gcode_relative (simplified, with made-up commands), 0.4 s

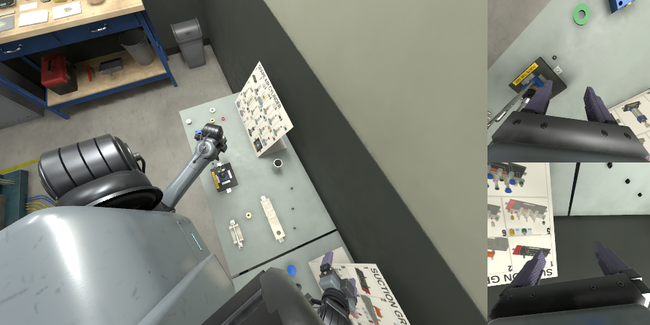R 363 -300 235, 71 0 -71, 0 100 0, 94. L 284 375 115, 0 0 -100, 90 44 0, 62. Base. Head 53 71. Camera 191 42 905, 19 26 -95, 80 -60 0

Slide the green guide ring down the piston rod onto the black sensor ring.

T2 G91 G1 X-28.0 Y59.8 Z-18.4 A-0.1 B-0.1 C15.4 S62.0
